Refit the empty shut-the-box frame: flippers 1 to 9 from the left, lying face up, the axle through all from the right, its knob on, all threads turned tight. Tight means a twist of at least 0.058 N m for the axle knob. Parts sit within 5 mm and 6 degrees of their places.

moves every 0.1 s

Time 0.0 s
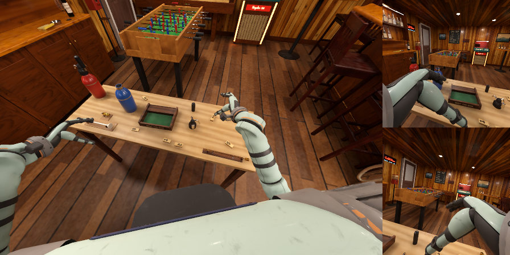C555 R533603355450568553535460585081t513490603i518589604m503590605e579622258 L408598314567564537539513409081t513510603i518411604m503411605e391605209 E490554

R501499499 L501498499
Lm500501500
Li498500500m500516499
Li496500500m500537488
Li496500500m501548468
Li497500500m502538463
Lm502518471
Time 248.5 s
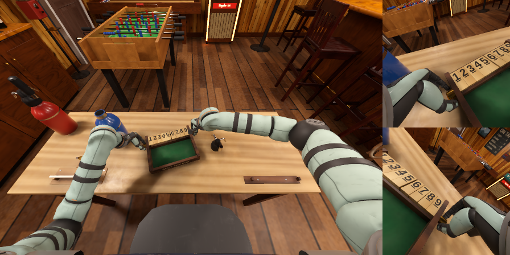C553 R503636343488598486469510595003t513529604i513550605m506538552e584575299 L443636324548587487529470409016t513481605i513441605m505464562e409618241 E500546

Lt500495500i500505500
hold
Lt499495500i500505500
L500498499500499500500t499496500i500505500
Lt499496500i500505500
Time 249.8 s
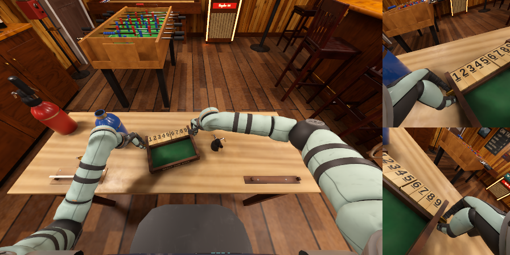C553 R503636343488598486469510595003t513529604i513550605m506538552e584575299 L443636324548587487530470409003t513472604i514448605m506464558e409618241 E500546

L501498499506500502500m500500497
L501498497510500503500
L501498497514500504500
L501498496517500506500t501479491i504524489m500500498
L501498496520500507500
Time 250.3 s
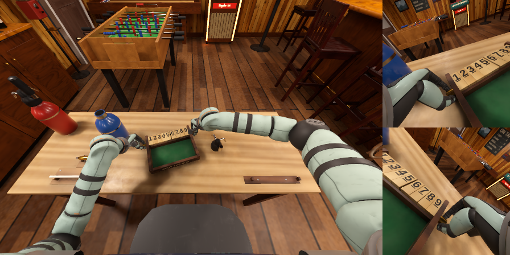C553 R503636343488598486469510595003t513529604i513550605m506538552e584575299 L443636324543590503532488406003t514471604i513448606m506464555e411620231 E500546

L501498496521500506500
L501498496520500506500m500499499
L501498496518500506500
L501499497514500505500
L501500498509500503500
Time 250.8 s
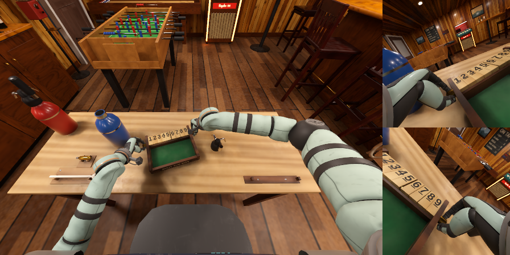C553 R503636343488598486469510595003t513529604i513550605m506538552e583575300 L443636323531588537530528409003t514471604i513448605m506463553e415621217 E500546

L500500498505500501500
hold
L500500499501500500500
hold
Rt503521491
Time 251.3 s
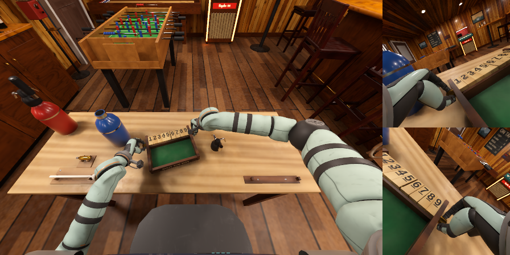C553 R503636343488598486469510595003t513529604i513550605m506538552e583575300 L443636323530586541529533410003t514471603i513448605m506462553e415621214 E500546

hold
Lt500480492i505525488m500499499
Lt500485494i503519492m500500499
L500500499499500500500t500495498i501507498m500501500
L500500500498500499500t500501500i500499500m500501501
L500499500494500498500t500501500i500499500
L500499501489499497500t500502500i500499500
L500499502484499495500t500502500i500499500
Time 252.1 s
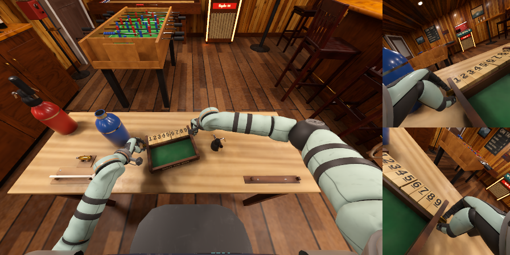C553 R503636343488598486469510595003t513529604i513550605m506538552e583575300 L443636323532588535530526408006t514472603i513445606m506463553e414621218 E500546

L499499502481500494500t500506500i500495499m500500501
L499498502479501493500t499508500i500495499m500500504
L500498502479500493500t499506501i500496500m500500505
L500498502481500494500i500499500m500500505
L499498501483501495500m500500505
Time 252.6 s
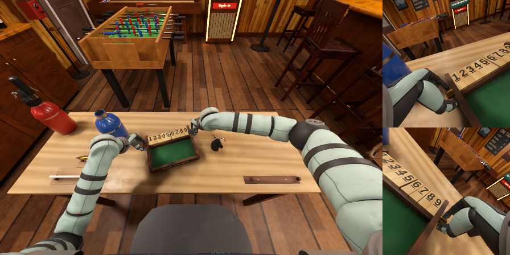C553 R503636343489598486469510595003t513529604i513550605m506538552e583575299 L443636324545589499531483406016t513480604i513440605m506463558e412620235 E500546

L499497500488500497500
L500497500493500498500
Lm499500502
hold
hold
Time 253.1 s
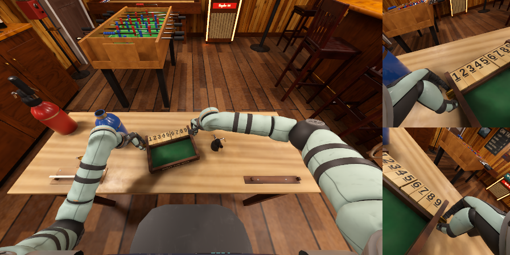C553 R503636343489598486469510595003t513529604i513550605m506538552e584575299 L443636324548587488530470409016t513481604i513441605m505463562e410618241 E500546

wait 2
L500499499
L500499499500501500500t500497500i500502500
L500499499t500495500i500504500
Lt500495500i500504500
Lt500495500i500504500
Lt500496500i500504500
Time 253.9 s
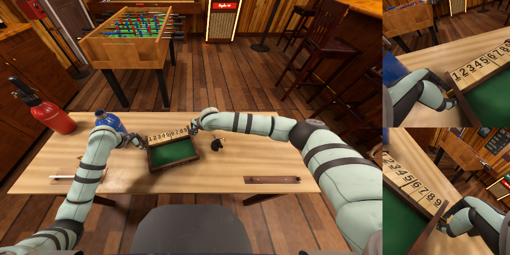C553 R503636343488598486469510595003t513529604i513550605m506538552e584575299 L443636324548587487529470409009t513476604i513444605m505464563e410618241 E500546

Lt500496500i500504500
Lt500496500i500505500
Lt500499500i500501500
Lt500492497i501508497m500500499
Rt501521491 Lt501485494i502515494m501500497
Lt502479491i504521491
Lm500500497
